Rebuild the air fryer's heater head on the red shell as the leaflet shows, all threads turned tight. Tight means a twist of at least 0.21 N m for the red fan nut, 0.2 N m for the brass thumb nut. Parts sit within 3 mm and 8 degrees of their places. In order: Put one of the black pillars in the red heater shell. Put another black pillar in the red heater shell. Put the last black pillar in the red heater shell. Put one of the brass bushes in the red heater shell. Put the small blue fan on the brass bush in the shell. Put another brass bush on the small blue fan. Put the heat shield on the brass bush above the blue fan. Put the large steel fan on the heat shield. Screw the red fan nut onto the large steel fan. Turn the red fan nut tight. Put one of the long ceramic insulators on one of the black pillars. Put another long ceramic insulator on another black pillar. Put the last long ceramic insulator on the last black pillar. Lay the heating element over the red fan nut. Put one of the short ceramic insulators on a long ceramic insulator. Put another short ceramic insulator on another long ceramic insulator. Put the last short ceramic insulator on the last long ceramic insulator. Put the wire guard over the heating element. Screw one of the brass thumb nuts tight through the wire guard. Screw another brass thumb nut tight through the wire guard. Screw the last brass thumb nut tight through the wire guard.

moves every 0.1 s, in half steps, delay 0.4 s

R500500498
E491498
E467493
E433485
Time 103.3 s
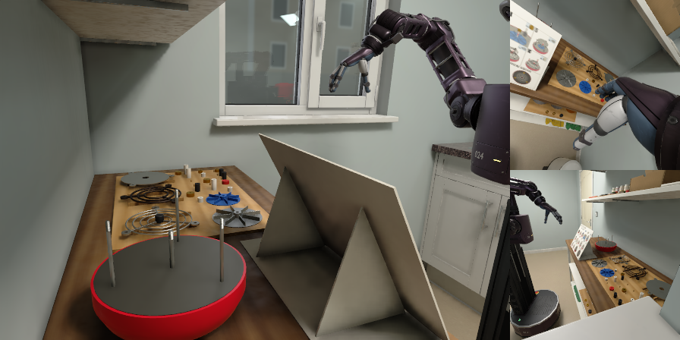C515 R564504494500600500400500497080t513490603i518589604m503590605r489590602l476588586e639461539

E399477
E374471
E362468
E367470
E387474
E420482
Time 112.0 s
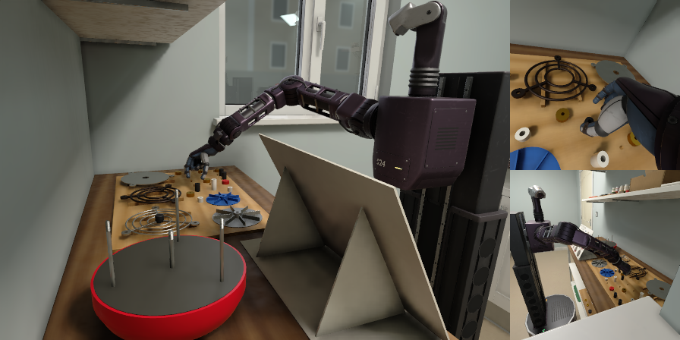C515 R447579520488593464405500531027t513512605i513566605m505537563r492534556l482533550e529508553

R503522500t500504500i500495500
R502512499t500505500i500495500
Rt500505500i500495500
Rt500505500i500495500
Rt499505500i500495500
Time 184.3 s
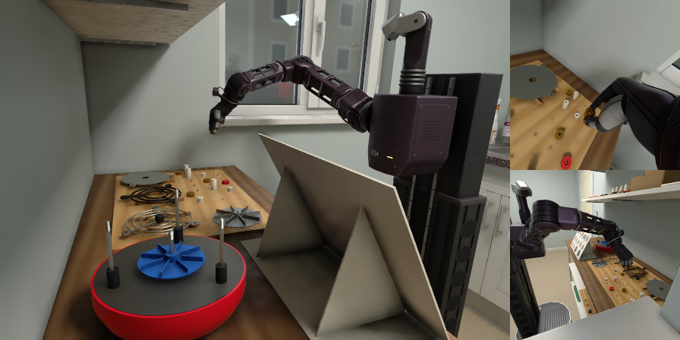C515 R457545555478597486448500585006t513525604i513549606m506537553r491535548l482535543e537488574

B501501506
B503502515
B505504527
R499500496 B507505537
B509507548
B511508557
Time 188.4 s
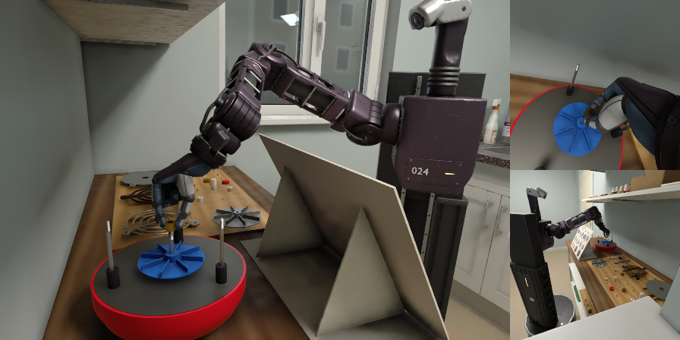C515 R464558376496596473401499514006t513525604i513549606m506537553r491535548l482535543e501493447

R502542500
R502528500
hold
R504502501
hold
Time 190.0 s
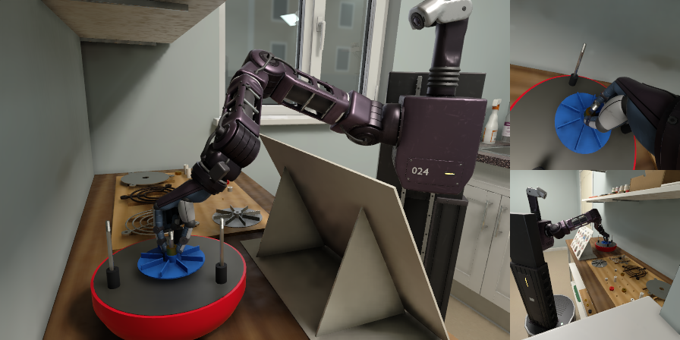C515 R465569376496596473401499514006t513525604i513549606m506537553r491535548l482535543e500497445

R501486504t500490499i500513499m500500502r500500501l500500501
R502470510t500478500i500525499m500499504r500500503l500499503
R497446518502498498500t500471499i500531499m500500505r500499503l500499502
R490424525504494499500t500477499i500524499m499500505r500499505l501499505
R474412538504492499500t500487498i500514498m499500505
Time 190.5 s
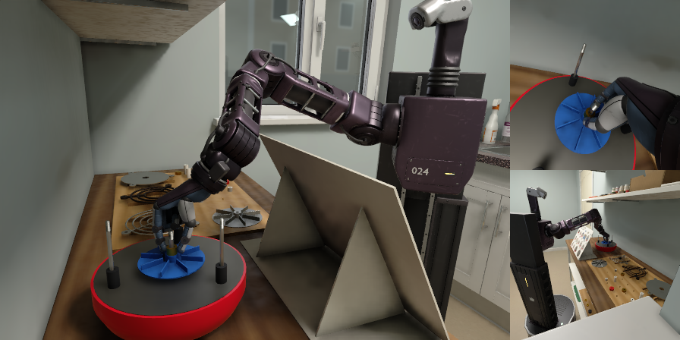C515 R464568376496596473401499514014t513519604i513555606m506537554r491535548l482535543e500497445

R459414554507490497500r500500504
R447428571507490497500r500500502
R441448582509488497500i500501500l500500501
R437472591509488497500
R439490596509488497500
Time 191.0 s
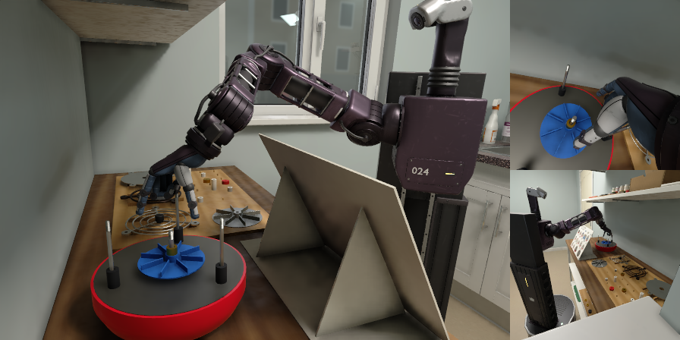C515 R458549385499597477400501508060t513490603i513588604m505537562r491534554l482533549e500493457

R442510598509486497500
R445526595510486498500e492552562
R450538589510486498500e496548552
R453544584510486498500e497546542
R455552578510486498500e499542534
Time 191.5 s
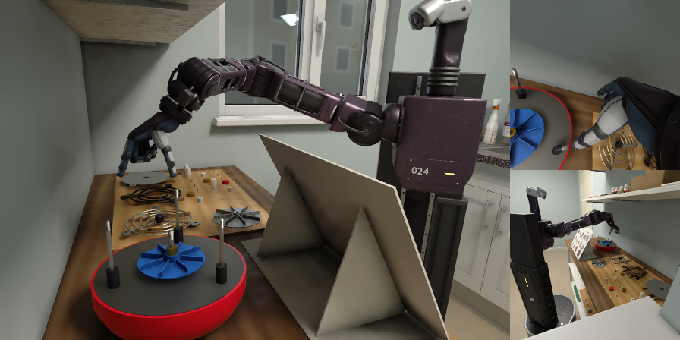C515 R445544406503598482400503499060t513490603i513589604m505537562r491534555l482533550e497502476

R454558576510486498500e501526522
R450564577510486498500e500522514
R448570577511486496500
R446574571511484496500
R445574564513482496500
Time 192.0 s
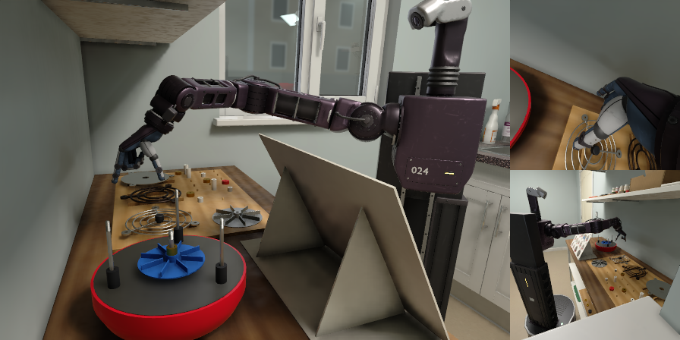C515 R432556426508599491401507487060t513490603i513589604m505537562r491534555l482533550e496512486

R456564550510484498500
R468550534510488498500
R485526516506492499500
hold
hold
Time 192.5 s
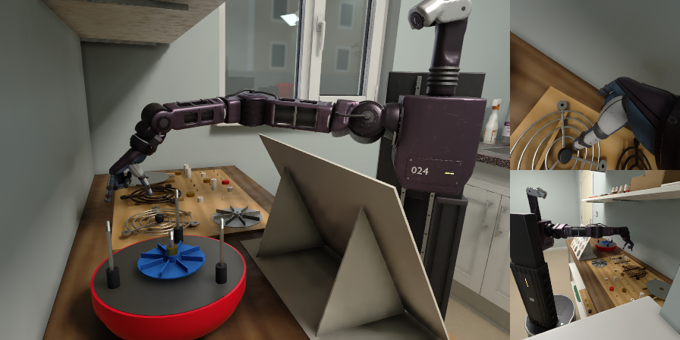C515 R419574443513599501404513474060t513490603i513589604m505537562r491534555l482533550e494523483

hold
R504500501
hold
B499499498
B495493488
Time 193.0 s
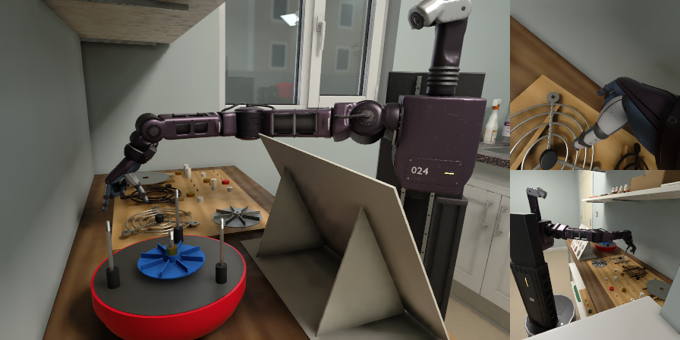C515 R417577445513599504405514471060t513490603i513589604m505537562r491534555l482533550e494529480

B489484472
B481475454
B475468440
B471464431
B470463430
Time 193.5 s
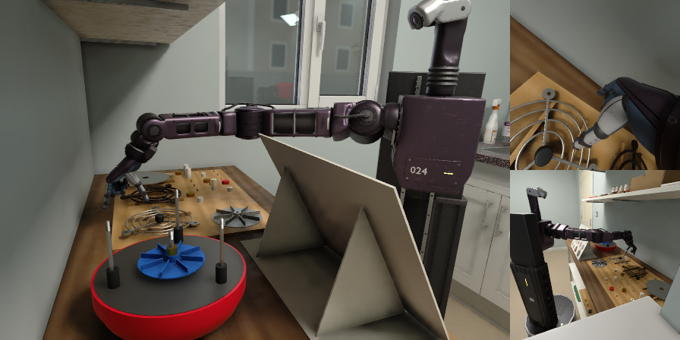C515 R415577454513599504404514475060t513490603i513589604m505537562r491534555l482533550e492529487

B471464433
B475468441
B481476455
B489486473
hold
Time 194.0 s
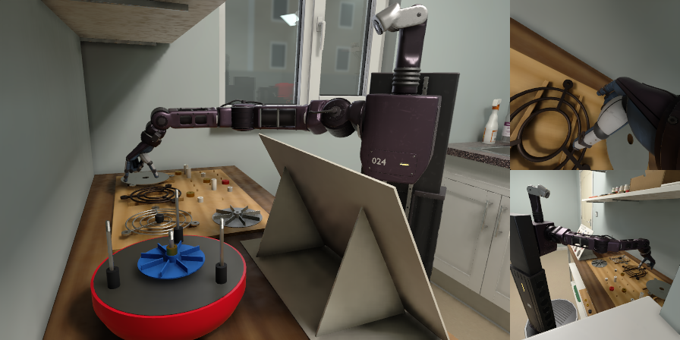C515 R405577520514599500401514497060t513490603i513589604m505537562r491534555l482533550e488529534

hold
hold
hold
hold
hold
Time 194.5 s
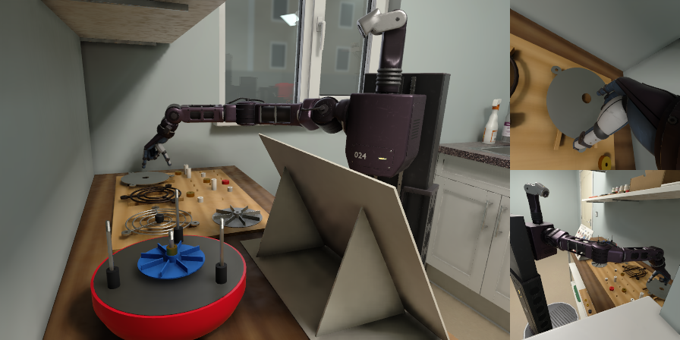C515 R406577545514599499401514506060t513490603i513589604m505537562r491534555l482533550e490528552

hold
hold
hold
R504498499
hold
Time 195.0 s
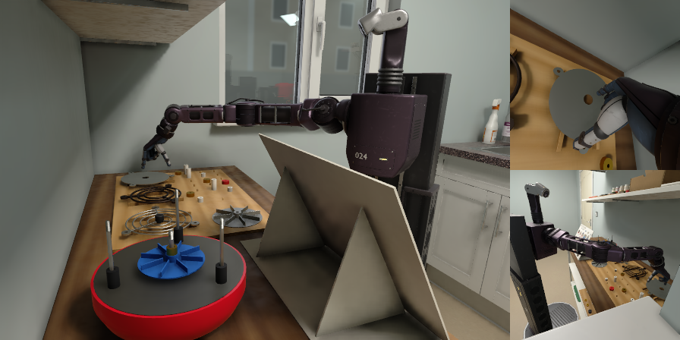C515 R406577545514599499401514506060t513490603i513589604m505537562r491534555l482533550e490529552

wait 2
R504502499
R508516498
R509530496
R511540496
R509542496
R508534498
R506524499
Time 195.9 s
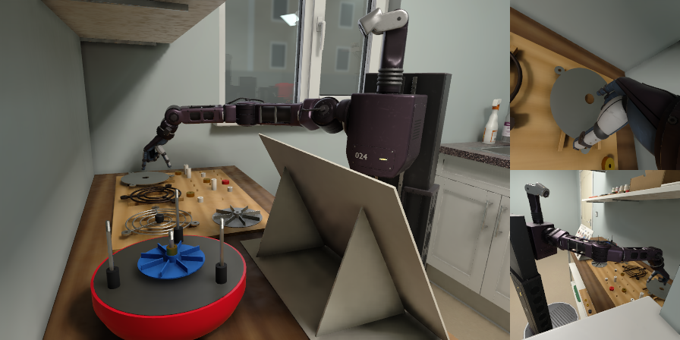C515 R407581545514599499401514506060t513490603i513589604m505537562r491534555l482533550e490528552

R510510498
R518502498
R532496498
R542498498
R551498500
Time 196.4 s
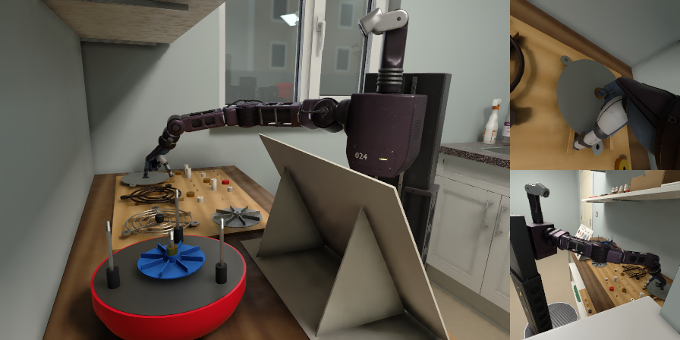C515 R408588545514599499401514506060t513490603i513589604m505537562r491534555l482533550e491529553

R553498500500500500500
R551498500
R549498498
R539498500
R528498498
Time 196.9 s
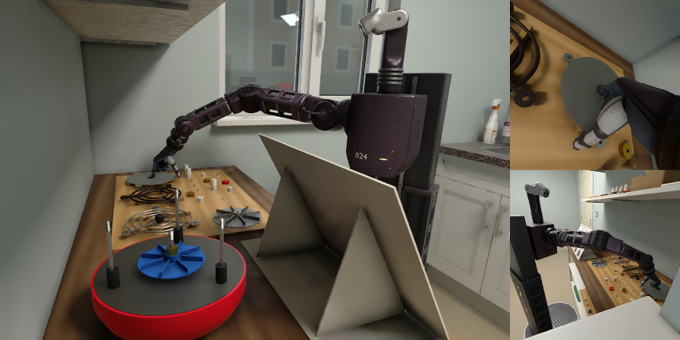C515 R417588545513599499401513506061t513490603i513589604m505537562r491534555l482533550e494511556

R514490497
R502478498
R489466498500498502500
R475462497501496504500
R451470498500494508500
